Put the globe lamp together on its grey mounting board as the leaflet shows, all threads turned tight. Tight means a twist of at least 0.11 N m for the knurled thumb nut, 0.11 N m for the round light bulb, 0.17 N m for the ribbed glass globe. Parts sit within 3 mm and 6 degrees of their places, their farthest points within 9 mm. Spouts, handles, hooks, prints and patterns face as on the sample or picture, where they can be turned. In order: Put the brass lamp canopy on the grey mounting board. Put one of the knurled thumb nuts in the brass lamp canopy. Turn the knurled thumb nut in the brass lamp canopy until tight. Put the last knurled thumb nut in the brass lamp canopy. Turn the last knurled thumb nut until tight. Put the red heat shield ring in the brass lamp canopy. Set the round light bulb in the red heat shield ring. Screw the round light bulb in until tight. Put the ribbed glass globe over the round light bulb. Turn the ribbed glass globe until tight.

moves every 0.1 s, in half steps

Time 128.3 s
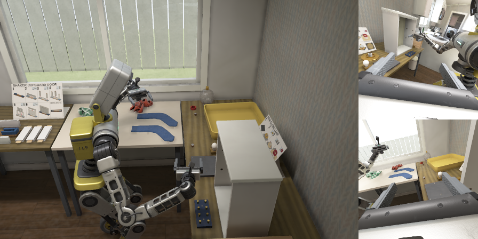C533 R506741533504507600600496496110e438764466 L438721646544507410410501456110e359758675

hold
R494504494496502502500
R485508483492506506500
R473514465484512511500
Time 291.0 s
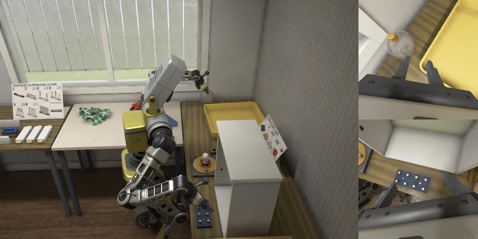C533 R524766486550582528549500413110e436757484 L546757750541580543546523414040e453711711

L504494568493466482500
L504494568493468482500
L504494568493468480500
L504494566493468480500
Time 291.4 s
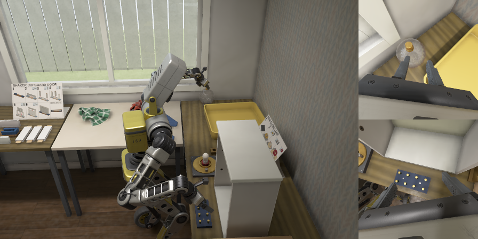C533 R524766486550582528549500413110e436757484 L547756765540577549568510428040e457711711

L504492558495470482500
L504494548497476486500
L501496532498484490500
L503498514500492496500
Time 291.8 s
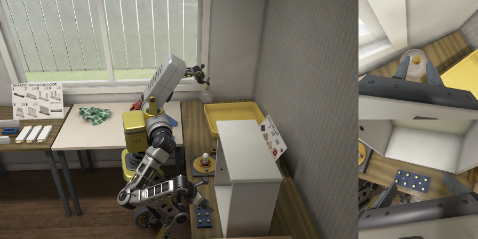C533 R524766486550582528549500413110e436757484 L547755775539575554581500441040e463712710

hold
hold
hold
L502512506
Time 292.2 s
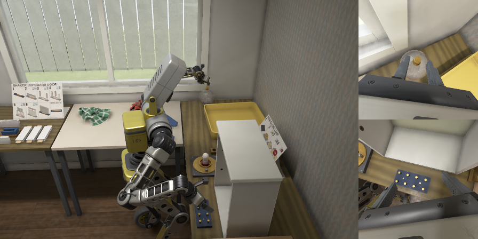C533 R524766486550582528549500413110e436757484 L547755775539574555581500442040e463712710

L508526510
L513538514
L513538516
L511532514
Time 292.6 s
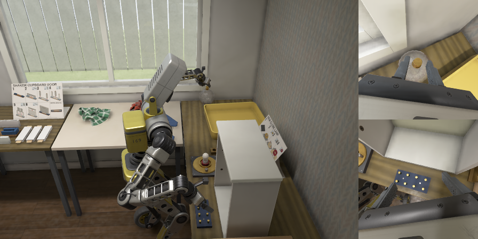C533 R524766486550582528549500413110e436757484 L549762778539574555581500442040e468714709

L506522508
L502510504
hold
hold
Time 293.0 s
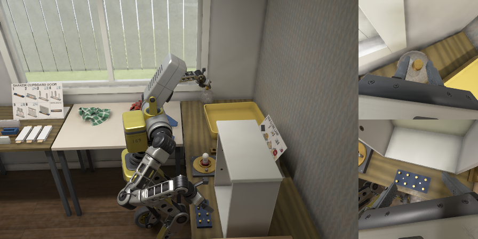C533 R524766486550582528549500413110e436757484 L550765779539574555581500442040e470716708

L500500500500500500477
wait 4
L500500500500500500495
hold
hold
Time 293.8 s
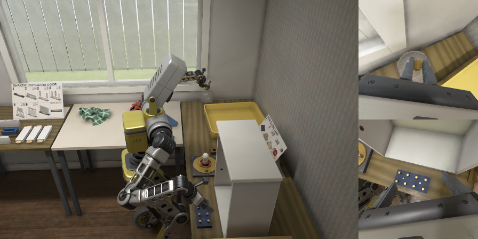C533 R524766486550582528549500413110e436757484 L550765779539574555581500442021e470716708

L500484500
L500468498500502500500
Re500500500 L500456492500506502500e488478504
L497454486502512504500e482476505
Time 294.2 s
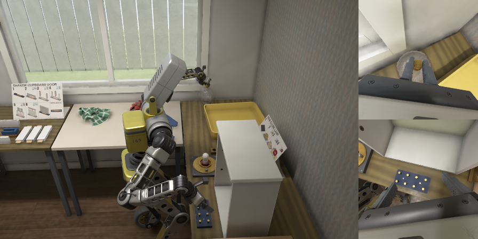C533 R524766486550582528549500413110e436757484 L550758778539575553579501439021e469713709

L493450474502518506500
L491446462502524508500
L492440446504530510500
L492438432504534512500
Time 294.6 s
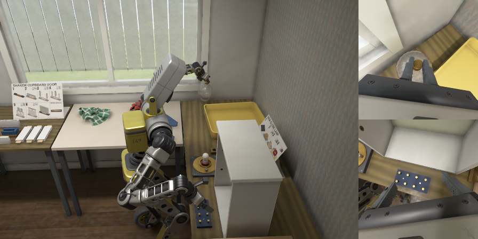C533 R524766486550582528549500413110e436758484 L549747769544576547566508425021e461709710

L489440418504536512500
L489446408502536512500
L490452400502536512500
L492458394502536510500
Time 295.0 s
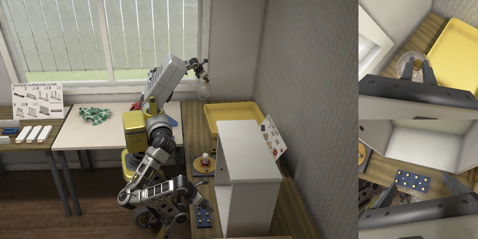C533 R524766486550582528549500413110e436758484 L546736749548579537543515411021e452708711

L492462392502534508500
L490468390500534508500
L492472388500532508500
L492474388500532506500
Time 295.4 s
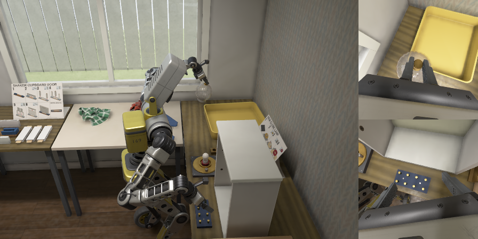C533 R524766486550582528549500413110e436758484 L544729726551582526520518404021e448707711

L492480386500532506500
L492482386500530506500e502486498
L494484384500530506500
L492486384498530504500
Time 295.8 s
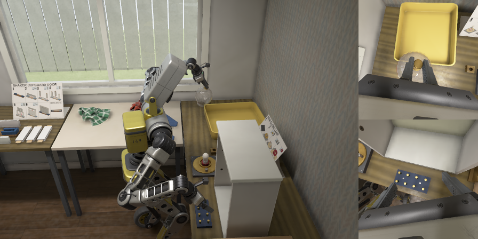C533 R524766486550582528549500413110e436758484 L543725701552584515497519402021e448705711

L492490384498530504500
L492492386498530504500
L492494384498530504500
L492496386496528502500
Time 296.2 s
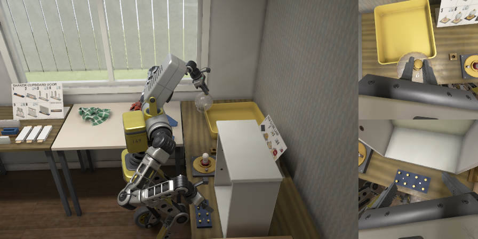C533 R524766486550582528549500413110e436758484 L541724677552585502475517405021e453703710

L492498386496528502500
L492498384496530502500e542474490
L492500384496530502500e546472488
L492502386494530502500e551476484
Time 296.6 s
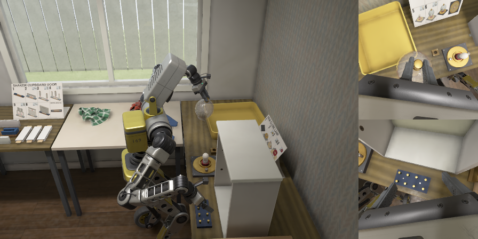C533 R524766486550582528549500413110e436757484 L539724652550586488455514412021e462698708

L492506386494530500500e553480482
L492506386492530500500e555478478
L490508386492530500500
L490512386492530500500
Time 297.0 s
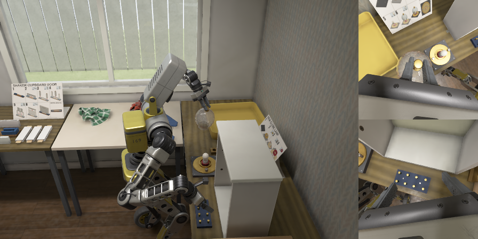C533 R524766486550582528549500413110e436757484 L537726627545585473436509423021e474693704

L492514386490532498500
L492514386488534496500
L490518388486534497500
L490522392484534499500e561510462
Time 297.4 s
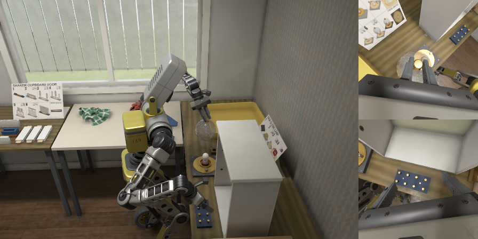C533 R524766486550582528549500413110e436757484 L535730603537581455419504441021e489693696

L492522400482532497500e553514464
L495526412484530497500
L496540440488522496500
L499556470492512498500
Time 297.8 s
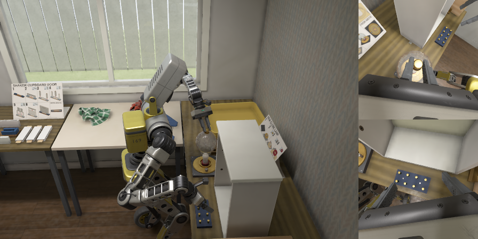C533 R524766486550582528549500413110e436757484 L534737587529575440410501457021e499698689

L500568490
L500572498
L500562500
L500548502
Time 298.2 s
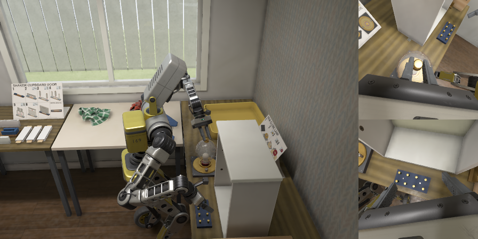C533 R524766486550582528549500413110e436757484 L534752586528574439409500458021e501707689

L498526502
hold
L500500502
hold
hold
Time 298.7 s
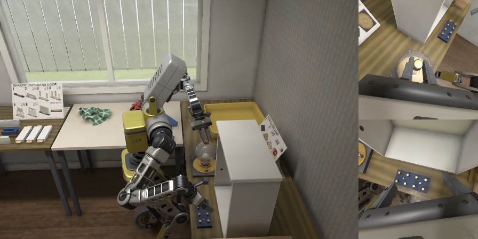C533 R524766486550582528549500413110e436757484 L534754586528574439409500458021e502709689

hold
L498500498
L498504498
L498508498
L500510500
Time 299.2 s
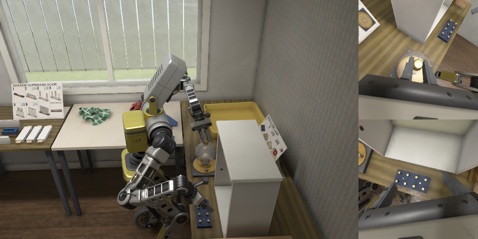C533 R524766486550582528549500413110e436757484 L534755586528574439409500458021e502710689

L500510500
L500510500e500500500
L500506500
hold
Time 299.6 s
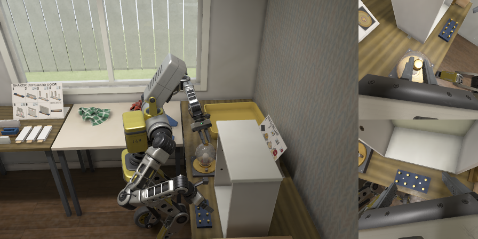C533 R524766486550582528549500413110e436758484 L534757586528574439409500458021e502710689

hold
L500504498500500500514
hold
hold
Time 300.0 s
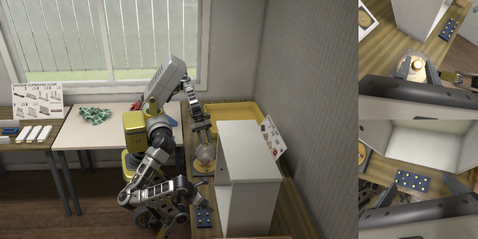C533 R524766486550582528549500413110e436758484 L534757586528574439409500458035e502710689

hold
hold
L500502502510500506500
L500504502520500509500
L500502502526500513500
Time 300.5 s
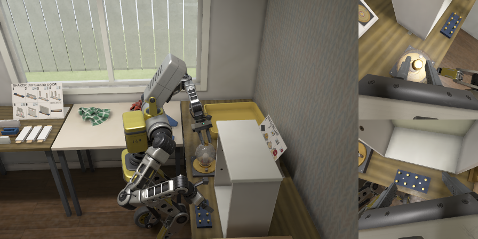C533 R524766486550582528549500413110e436758484 L534758586525581447409500458035e504708686

L498502502531500515500
L500502502533500515500
L500504502533500515500
L498502504533500515500
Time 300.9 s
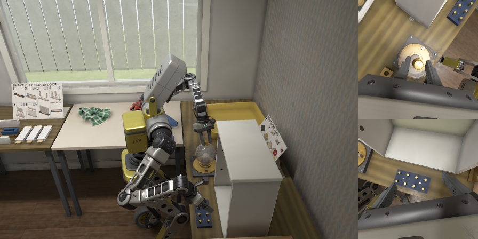C533 R524766486550582528549500413110e436758484 L534758587515593468409500458035e511700676

L498502504533500515500
L500500504533500515500
L500500504533500515500
L498498504530500513500e516474443
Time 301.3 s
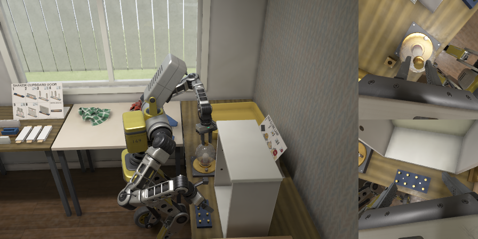C533 R524766486550582528549500413110e436758484 L533758587504600491409499458035e516695664

L498498502524500511500
L500500502514500505500
hold
L500500500500498500500
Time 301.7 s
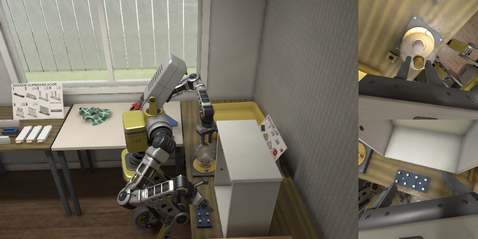C533 R524766486550582528549500413110e436757484 L533758588500600500409500458035e517692657

L500500500500498500482
hold
hold
hold
L502500500500508498495
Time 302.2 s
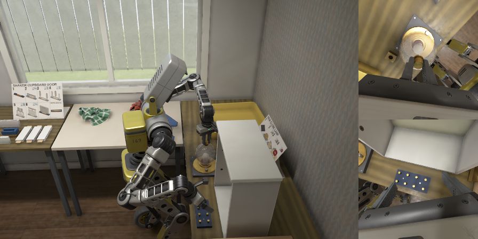C533 R524766486550582528549500413110e436757484 L533758588499600500410500457021e517693657

L502500500500546498500
L502500500500588500500
L502502500500608500500
L502502500500612500500
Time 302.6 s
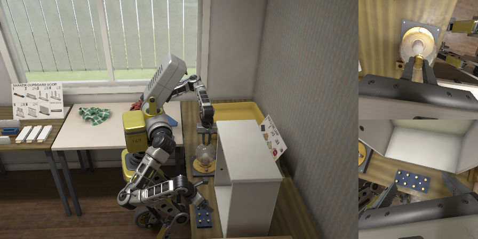C533 R524766486550582528549500413110e436757484 L533758588500600500400500499021e518696658

L502502500500612500500
L502502500500612500500e502512504
L502502500500612500500
L502502500500612500500
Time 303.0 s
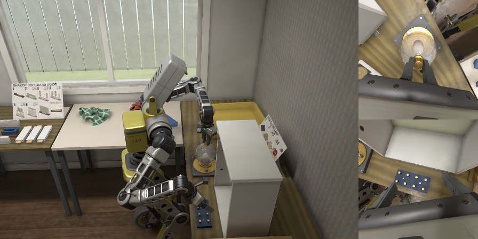C533 R524766486550582528549500413110e436757484 L533758588500600500440500580021e519699658

L502502500500612500500
L502502500500612500500
L502502500500612500500
L502502500500612500500
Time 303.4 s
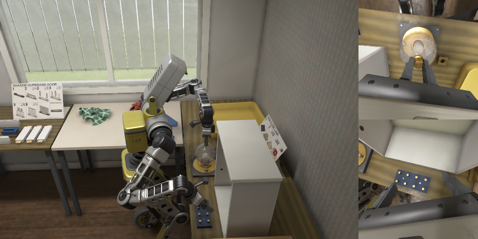C533 R524766486550582528549500413110e436757484 L533759588500600500519500598021e519702658

L502502500500612502500
L502502500500610502500
L502502500500600500500e500504502
L502502500500586500500
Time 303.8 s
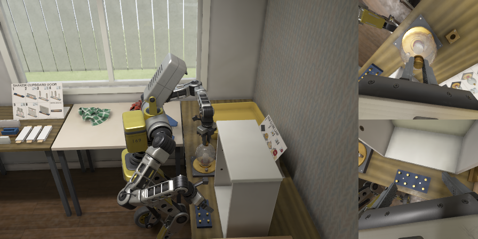C533 R524766486550582528549500413110e436757484 L533759588500600500584500555021e520704659

L502502500500552500500
hold
L502500500500502500500
hold
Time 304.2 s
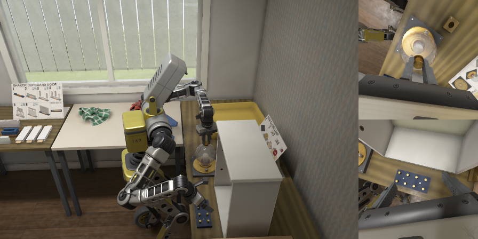C533 R524766486550582528549500413110e436757484 L533759588500600500594500534021e520705659

L502500500500500500514
hold
hold
hold
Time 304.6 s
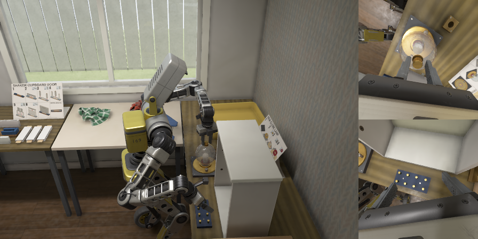C533 R524766486550582528549500413110e436757484 L533759588500600500594500534035e520705659

L498500500500492500500
L500500500500454500500
L500500500500414500500
L500500500500394500500
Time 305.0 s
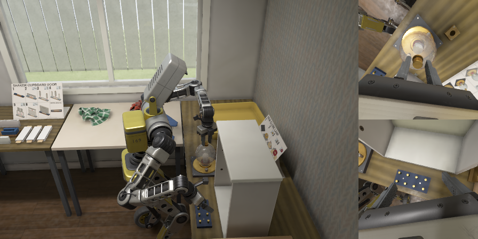C533 R524766486550582528549500413110e436757484 L533759588500600500578500562035e520704659

L500500500500392500500
L500502500500392500500
L500502500500390500500e498484498
L500500500500390500500
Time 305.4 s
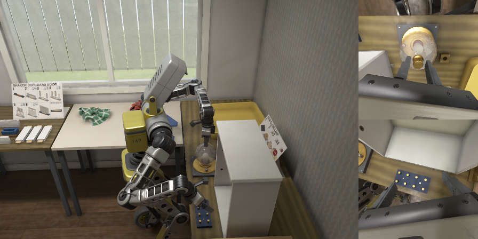C533 R524766486550582528549500413110e436757484 L533759588500600500510500600035e519702658

L500498500500392500500
L500500500498392500500
L500500500500390500500
L500500500500390500500
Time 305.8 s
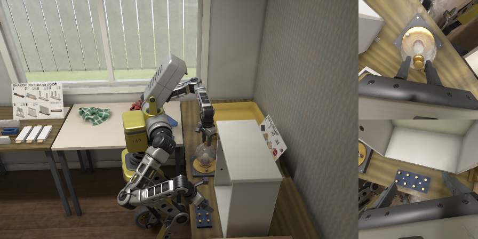C533 R524766486550582528549500413110e436757484 L533759588500600500435500576035e519699658

L500500498500390500500e496480498
L500500500500392500500
L500500500500392498500
L500500500500390500500
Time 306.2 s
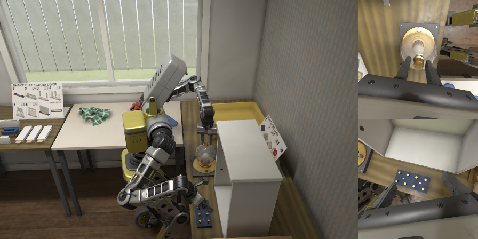C533 R524766486550582528549500413110e436758484 L533759588500600500400500505035e518696658

L500500500500390500500
L500500500500392500500
L498500500500392500500
L500500500500390500500
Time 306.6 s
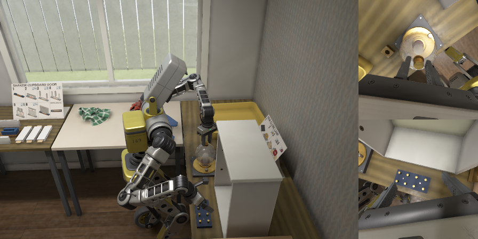C533 R524766486550582528549500413110e436758484 L533759588500600500427500432035e517692657

L500500500500390500500e494474494
L500500500500392500500
L500500500500392500500
L500500500500390500500
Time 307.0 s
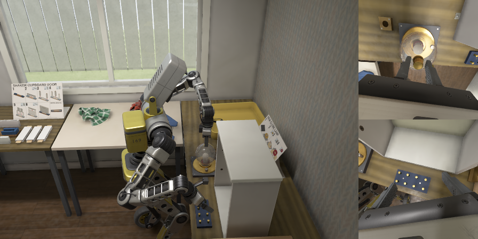C533 R524766486550582528549500413110e436757485 L533759588500600500499500400035e516687656

L500498500500390500500
L500500500500392500500
L500500500500396500500
L500500500500422500500
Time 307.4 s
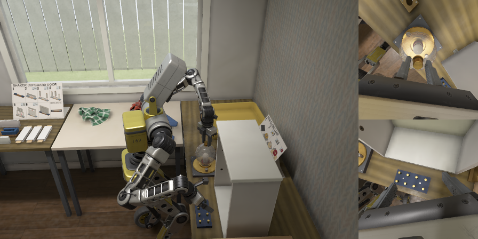C533 R524766486550582528549500413110e436757485 L533759588500600500571500429035e515683654

L500500500500454500500
L500500500500478500500
hold
hold
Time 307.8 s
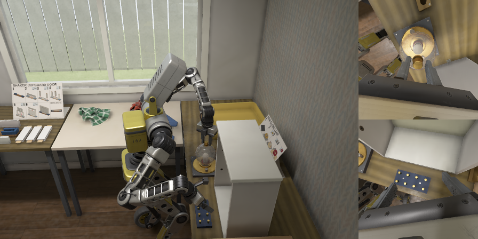C533 R524766486550582528549500413110e436757484 L533759588500600500585500447035e514681654

L500500500500502500482
hold
hold
hold
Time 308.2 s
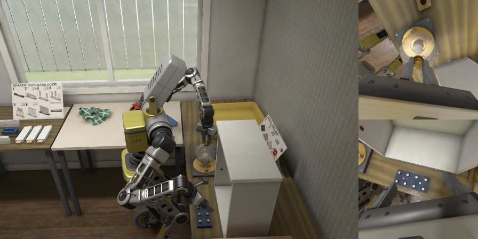C533 R524766486550582528549500413110e436757484 L533759588500600500584500446021e514681654

L502500500500508500495
L502500500500546500500
L502500500500588500500
L500500500500608500500e506520506
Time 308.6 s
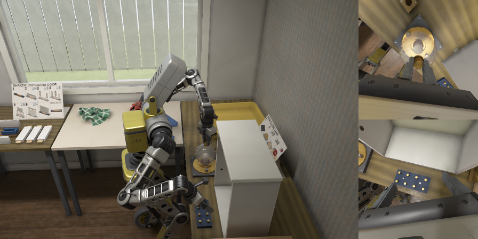C533 R524766486550582528549500413110e436757484 L533759588500600500554500416021e515684655

L500500500500610500500
L500500500500612500500
L500500500500612500500
L500500500500612500500
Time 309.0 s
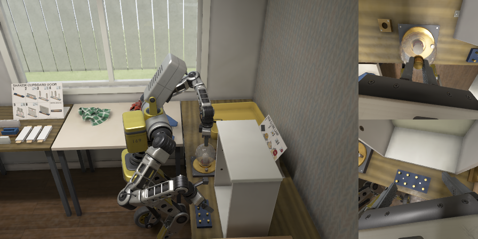C533 R524766486550582528549500413110e436758484 L533759588500600500474500403021e516689656

L500500500500612500500
L500500500500612500500
L500500500500612500500
L500500500500612500500e504514502
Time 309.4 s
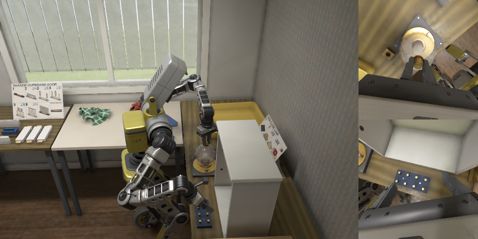C533 R524766486550582528549500413110e436758484 L533760588500600500411500454021e518694657

L500500500500612500500
L502500502500612500500
L502500502500612500500
L502500502500612500500
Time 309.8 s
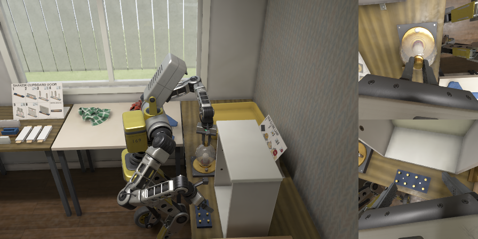C533 R524766486550582528549500413110e436757484 L533760588500600500406500535021e519697658

L502500502500612500500
L502500500500612500500
L502500500500610500500e502508498
L502500500500610500500
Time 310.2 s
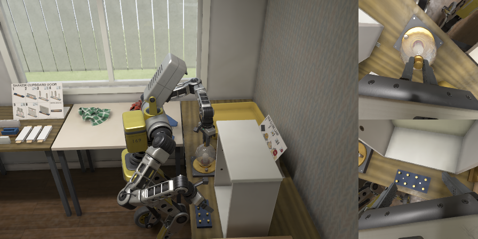C533 R524766486550582528549500413110e436757484 L533760588500600500453500588021e519701658

L502500500500608500500
L502500500500584500500
L500500500500558500505
L500500500500532500504
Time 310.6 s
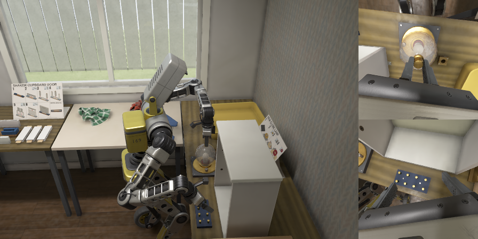C533 R524766486550582528549500413110e436757484 L533760588500600500512500599022e519702658

hold
L500500500500508500500
hold
hold
hold
